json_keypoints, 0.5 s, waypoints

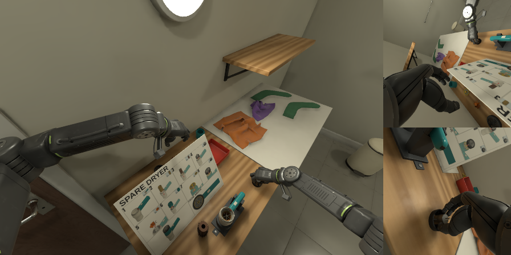R 514 -332 30, 26 -12 -96, 41 91 0, 23, tips 13 21 104, 20 56 105, 6 57 105, -8 34 56, -18 33 50. L 502 58 341, 27 17 -95, -51 86 0, 48, tips 13 -9 105, 20 -70 105, 5 -69 106, -8 -33 55, -18 -33 50. Base. Camera 137 0 760, 72 1 -69, 1 -100 0
{"right": {"points": [482.9, -317.5, 145.0, 505.5, -351.3, 30.0, 523.0, -312.5, 30.0], "thumb": [13.0, 21.4, 104.3], "index": [19.9, 56.2, 105.5], "middle": [5.7, 57.0, 105.0], "ring": [-8.4, 34.0, 55.7], "little": [-17.9, 33.0, 50.0]}, "left": {"points": [469.7, 37.7, 454.7, 485.0, 87.1, 341.1, 520.0, 28.3, 340.9], "thumb": [12.6, -8.5, 104.6], "index": [19.9, -69.6, 105.5], "middle": [5.0, -69.5, 105.6], "ring": [-8.1, -33.5, 55.4], "little": [-18.2, -33.1, 49.8]}, "base": [0.0, 0.0, 0.000]}

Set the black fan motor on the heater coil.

{"right": {"points": [482.9, -317.6, 145.0, 509.6, -342.3, 30.1, 518.9, -321.6, 30.0], "thumb": [12.9, 29.7, 102.7], "index": [19.2, 48.2, 105.0], "middle": [4.8, 51.8, 104.4], "ring": [-8.5, 33.3, 55.4], "little": [-17.2, 33.0, 49.9]}, "left": {"points": [469.8, 37.7, 454.6, 485.3, 86.9, 341.1, 520.0, 28.5, 340.8], "thumb": [12.7, -7.7, 104.6], "index": [19.8, -68.9, 105.4], "middle": [5.0, -69.6, 105.6], "ring": [-8.8, -33.4, 55.7], "little": [-18.1, -33.1, 49.8]}, "base": [0.1, 0.0, 0.000]}
